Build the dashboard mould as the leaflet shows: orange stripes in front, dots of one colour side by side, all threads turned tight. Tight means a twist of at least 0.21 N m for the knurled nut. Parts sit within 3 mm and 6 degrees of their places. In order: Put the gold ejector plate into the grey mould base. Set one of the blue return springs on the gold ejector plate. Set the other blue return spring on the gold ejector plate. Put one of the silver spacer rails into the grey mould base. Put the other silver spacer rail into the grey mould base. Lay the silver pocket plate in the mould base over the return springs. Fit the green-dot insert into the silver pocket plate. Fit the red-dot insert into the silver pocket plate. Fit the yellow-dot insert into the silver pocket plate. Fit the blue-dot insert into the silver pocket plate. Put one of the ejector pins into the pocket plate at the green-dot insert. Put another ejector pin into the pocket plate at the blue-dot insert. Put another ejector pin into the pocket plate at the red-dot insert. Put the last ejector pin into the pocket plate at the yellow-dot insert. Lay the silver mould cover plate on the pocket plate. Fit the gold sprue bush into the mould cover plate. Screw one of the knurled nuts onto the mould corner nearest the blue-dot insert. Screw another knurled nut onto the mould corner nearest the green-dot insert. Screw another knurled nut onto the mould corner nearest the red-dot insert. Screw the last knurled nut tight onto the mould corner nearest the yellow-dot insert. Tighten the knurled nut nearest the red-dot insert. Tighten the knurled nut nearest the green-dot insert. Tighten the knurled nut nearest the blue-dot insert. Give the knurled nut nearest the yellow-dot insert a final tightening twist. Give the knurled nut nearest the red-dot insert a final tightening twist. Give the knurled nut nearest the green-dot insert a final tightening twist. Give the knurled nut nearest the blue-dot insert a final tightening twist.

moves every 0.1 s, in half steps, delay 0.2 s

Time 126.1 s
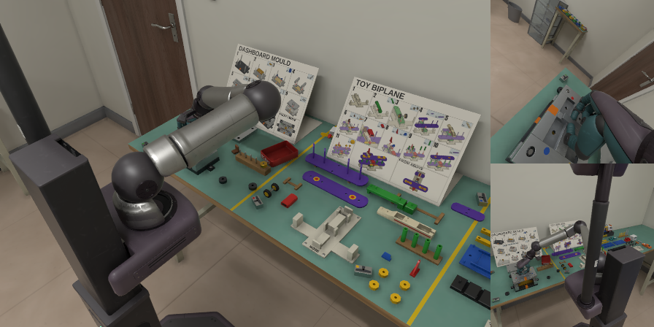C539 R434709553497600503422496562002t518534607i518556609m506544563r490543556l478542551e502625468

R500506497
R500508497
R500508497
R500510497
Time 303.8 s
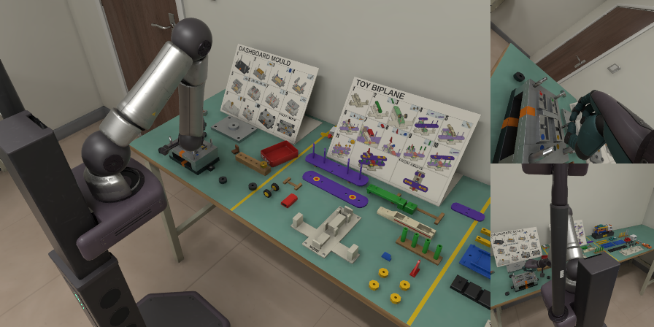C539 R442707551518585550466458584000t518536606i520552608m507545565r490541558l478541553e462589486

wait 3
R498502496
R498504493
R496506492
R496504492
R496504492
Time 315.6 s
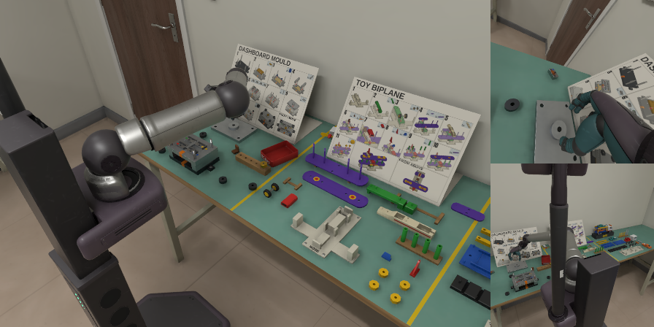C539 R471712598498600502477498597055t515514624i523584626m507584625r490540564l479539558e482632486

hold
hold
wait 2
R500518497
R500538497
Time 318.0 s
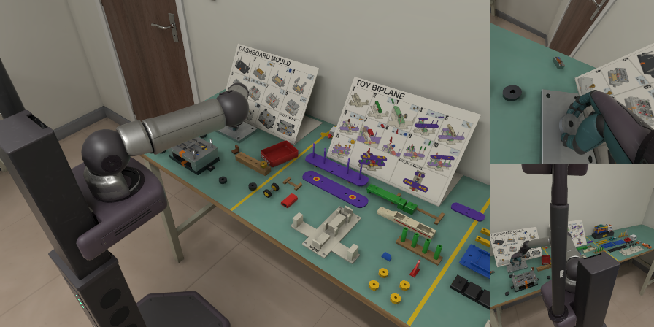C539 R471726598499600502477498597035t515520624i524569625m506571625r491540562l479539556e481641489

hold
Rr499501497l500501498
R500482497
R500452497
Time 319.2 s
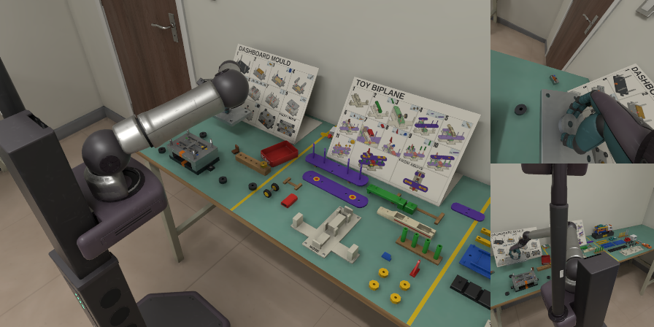C539 R465699592500600502477498597035t515520624i524569626m506571625r490543556l478541551e482622482

R419478401
R416488398
R416496398e458408469
R418500399e444404481
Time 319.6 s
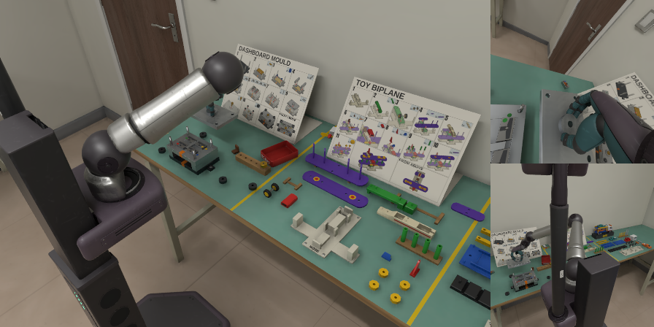C539 R451694574500600503478497597035t515520624i524569626m506571625r490543556l478541551e478602470

R423508409e427404501
R435516422e407404525
R448522436
R465514457
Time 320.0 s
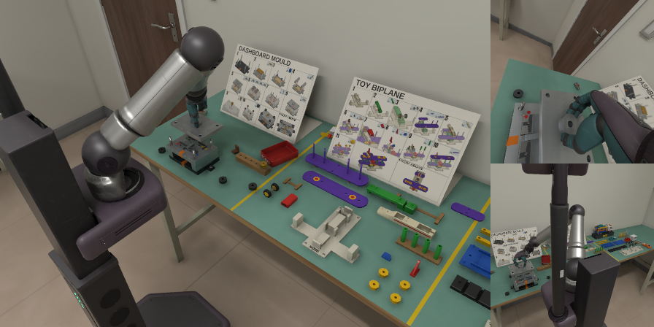C539 R439695560500600503477497597035t515520624i524569626m506571625r490543556l478541551e470589468

hold
hold
hold
hold
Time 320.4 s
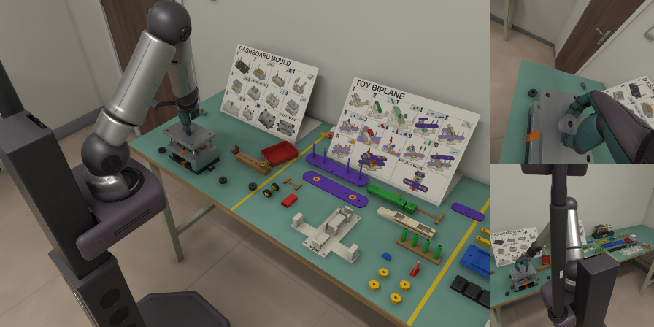C539 R433698554499600502477498597035t515520624i524569626m506571625r490543556l478541551e453575475

hold
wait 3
R498496496
hold
hold
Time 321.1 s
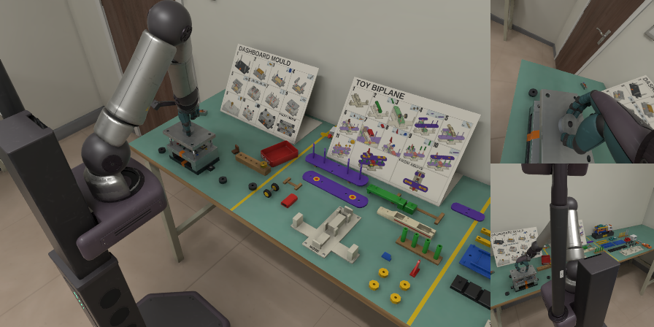C539 R434698554499600502477498597035t515520624i524569626m506571625r490543556l478541551e453575476

hold
R498498496
R495506494500500497500
R496508492499502494500e427478548
R498506496502502494500
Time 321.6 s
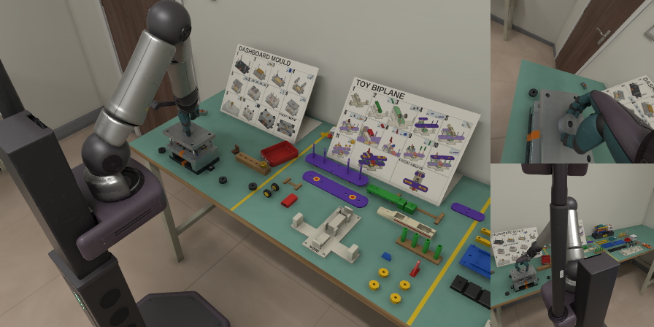C539 R433698553499600502477498597035t515520624i524569626m506571625r490543556l478541551e453575476

R501504498
R503506500502502497500
R502510497
R500510497
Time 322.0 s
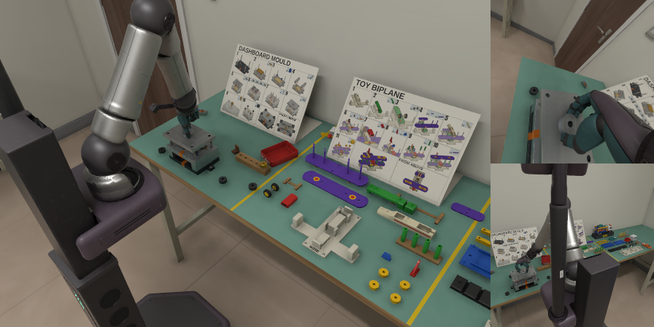C539 R433700553502600503478498598035t515520624i524569626m506571625r490543556l478541551e442572483

R498510496
R500508497
R500508497
R500508497
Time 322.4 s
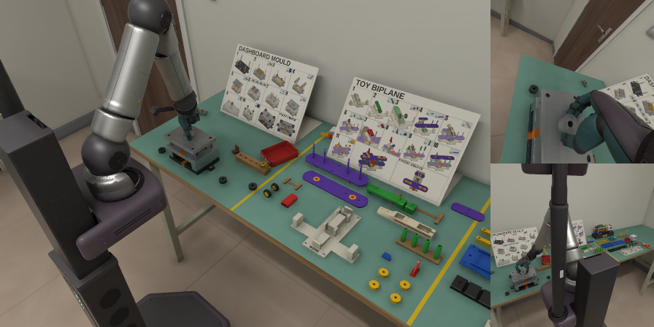C539 R433702553503600503479498598035t515520624i524569626m506571625r490543556l478541551e440572486

R500510497
R500510497
R500510497
R500510497
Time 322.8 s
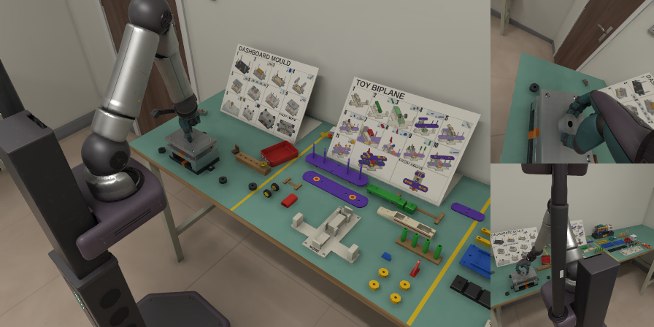C539 R434705553503600503479498598035t515520624i524569626m506571625r490543556l478541551e440574489

R500510497
R500506497
R500502497
hold
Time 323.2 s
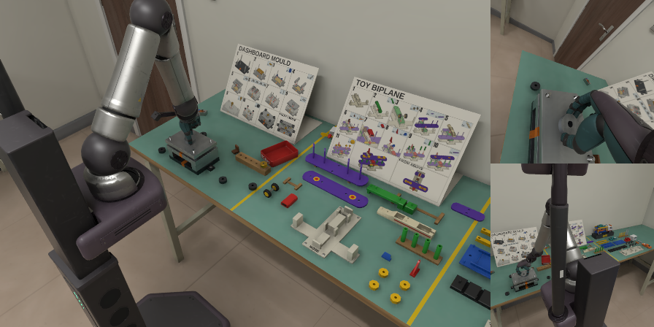C539 R434707553503600503479498598035t515520624i524569626m506571625r490543556l478541551e439575491

hold
hold
R498504496t502524494i498487497m500489497
Rt501508499i499496499m500496499
R500504497t500499500i500501500m500501500
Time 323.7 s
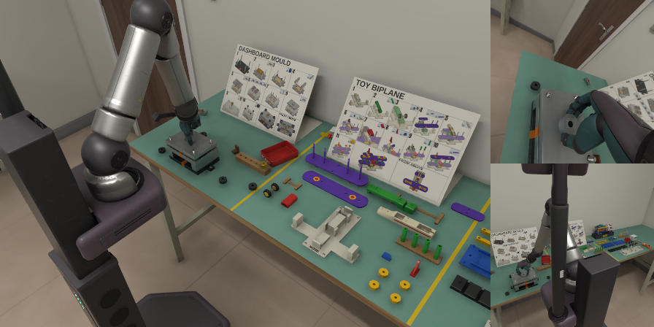C539 R434708553503600503479498598035t515520624i524569626m506571625r490543556l478541551e439575492

R501500496
R508474493t500498500i500503500m500503500
R521448488
R551440478502498501500e560480402
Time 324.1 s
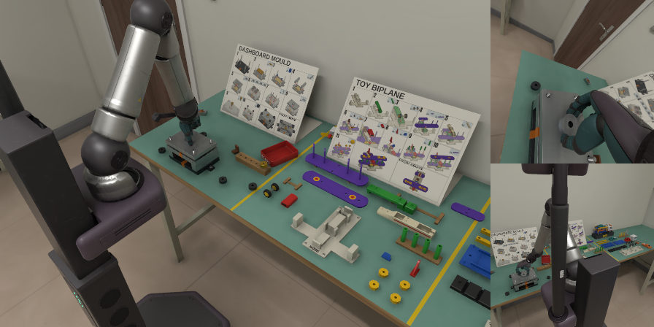C539 R434708553503600503479498598039t515518624i524571626m506573626r490543556l478541551e439576492

R581450468t500501500i500501500m500499500r500499502l500499501e562488406
R607468460502496501500t500502500m500499500r500499504l501497503e538492436
R627482452502496501500t500503500r500497505l501498505
R639492443500494503500r500499506l500500504
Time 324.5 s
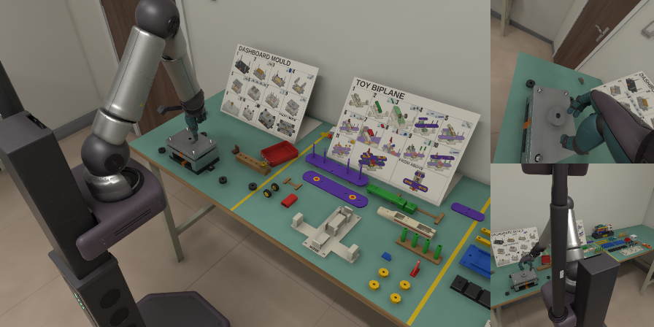C539 R442699550502600503478497598041t515517624i524573626m506574626r490542557l478541552e446572480

R648496438500494503500l500500503
R651500437500494503500r500500504
R651504437500494503500l501499502
R650516439e562544491
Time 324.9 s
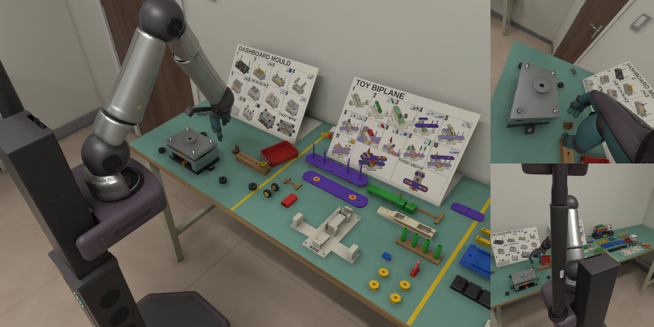C539 R466698541501600504475496597039t515520624i524573626m506573626r490541564l478539557e450572474

R644534443500496503500l500500502
R627554449502496501500r500500501
R592572463502496501500
R554570478
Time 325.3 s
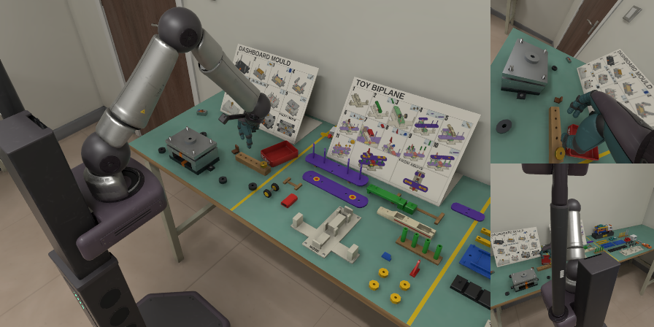C539 R491701532499600505473495596039t515520624i524573626m506573626r490540566l479539559e459578473

R524548488
hold
hold
hold
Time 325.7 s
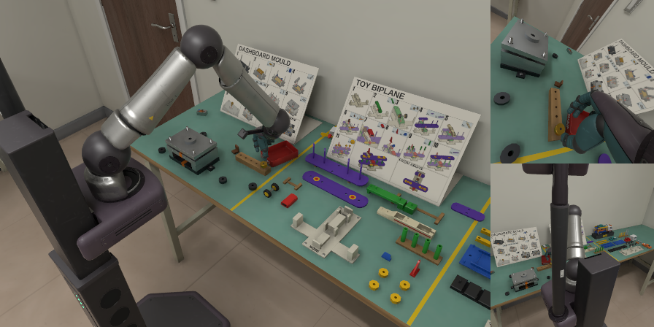C539 R500711528498600505471494596039t515520624i524573626m506573626r490540566l478539560e469589474

hold
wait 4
R497496500
hold
hold
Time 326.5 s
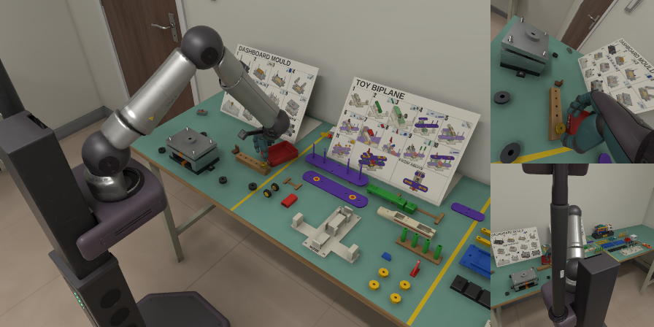C539 R500712528498600505471495596039t515520624i524573626m506573626r490540566l478539560e469590474

R500498500
hold
hold
hold
R498520499
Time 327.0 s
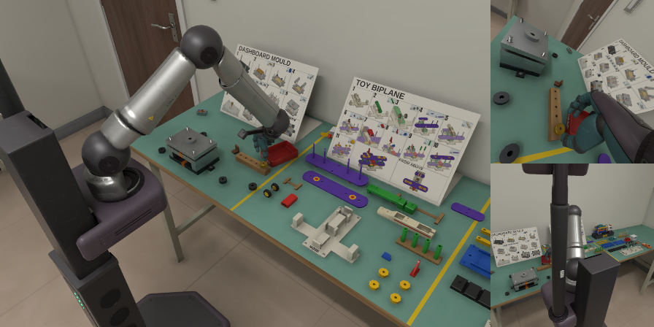C539 R500711528499600505471495596039t515520624i524573626m506573626r490540566l478539560e469590474

R498540499
R500552497e529540501
R501550498t500505500i500494500m500494500e528540499
R500540497
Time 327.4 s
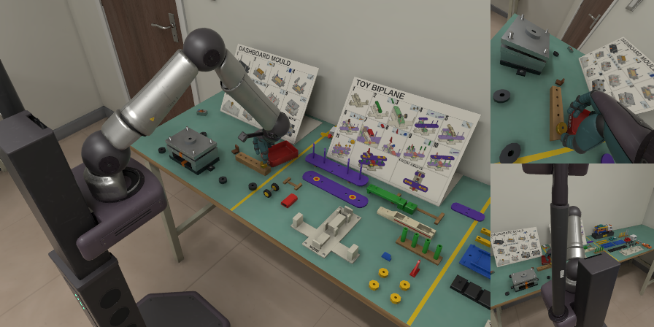C539 R500715528498600505471495596039t515520624i524573626m506573626r490540566l478539560e471592474

R498530499t500505500i500494500m500494500
Rt500505500i500494500m500494500
Rt500505500i500494500m500494500
Rt500505500i500494500m500494500
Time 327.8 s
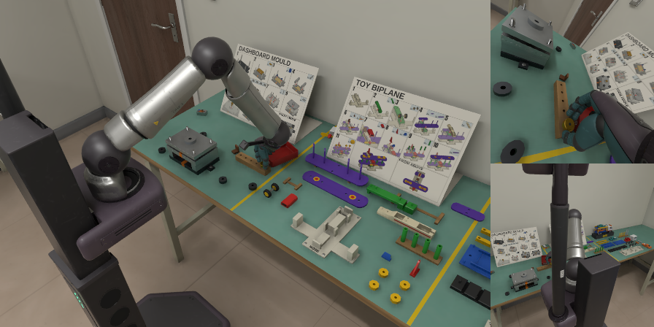C539 R500722528498600505471495596027t515525625i524567626m506567626r490540566l478539560e474597474

R498500499t499500500i500493500m500499500
Rt500505499i499497499m500497499r500500499
Rt501513496i499496498m500495497r500500497l501501498
Rt502518495i498495497m500493497
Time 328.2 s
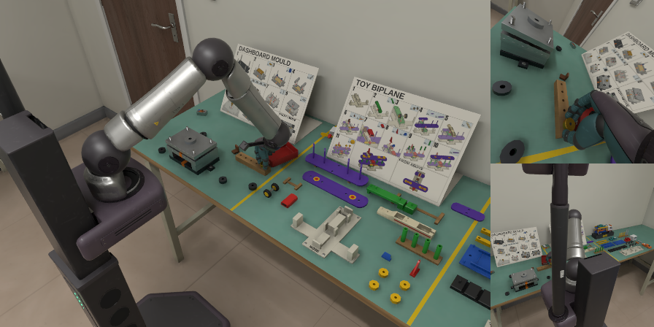C539 R501722528498600505471495596021t515526625i524561626m506563626r490540566l478539560e475598474

Rt501513496i499495498m500494497r500500497l501500497
Rt501512497i499494498r500500497l500500497
hold
Rr500500497l500500498
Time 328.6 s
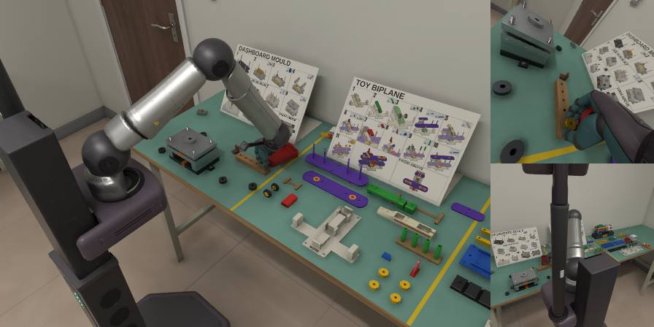C539 R501723528499600505471495596019t515529624i524562625m506563625r490540563l479539557e475598474

Rt501513496r500500497l501501498
R498482499m500493497l501501498
R498454499t501514496i499493498r500501497l500501498
R492416501l500500498
R481384506m499492497r499501498l500501498e439418492
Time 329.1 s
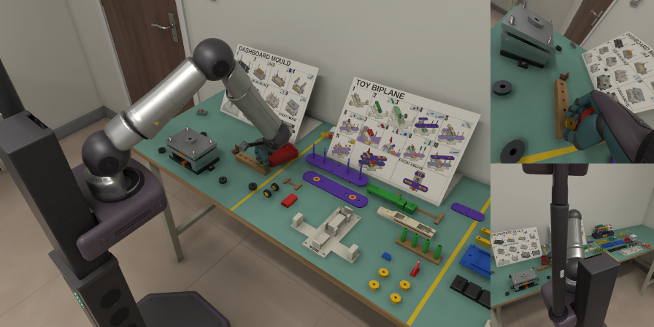C539 R501722528498600505471495596019t515529624i524561625m506563625r491540559l479540554e475598474

R457372515t502516496i498492498r499501499l500501499e424408491
R427378525t502517495m499491496e414408491
R397402536i498492497r500502499e411418496
R375430545m500491497e418432499
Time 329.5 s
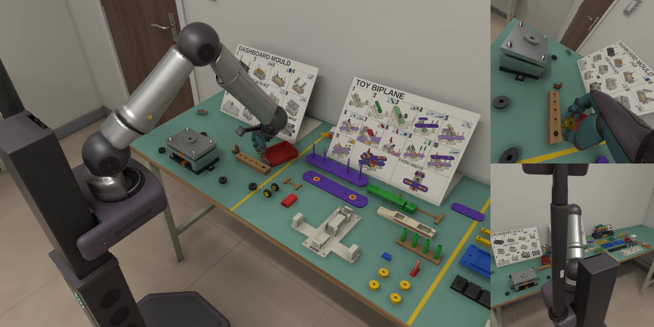C539 R498706529499600505471494596018t515529624i524561625m506563625r490541556l479541551e466586473

R363458548
R356478550
R353492551
R353498551
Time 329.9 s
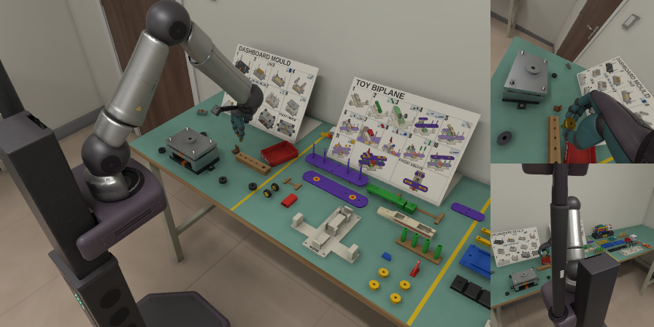C539 R479693536499600505471495596018t516529624i524561625m506562625r490543556l478542551e452573472

R353504551e468488513
R353508551e480496517
R367518546e499510522
R391530536
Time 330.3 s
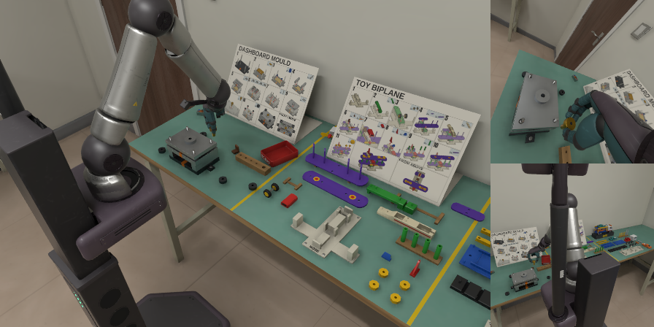C539 R455692545499600505471495596018t516529624i524561625m506562626r490543556l478542551e444569475

R426532523
R460520510
Rt500517495
hold
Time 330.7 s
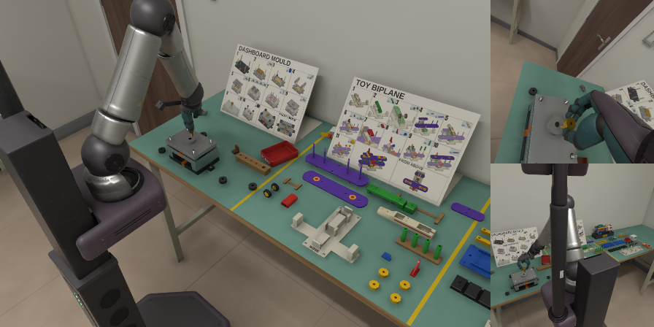C539 R435696553499600505471495596018t516529624i524561625m506562626r490543556l478542551e445571479

hold
hold
hold
hold
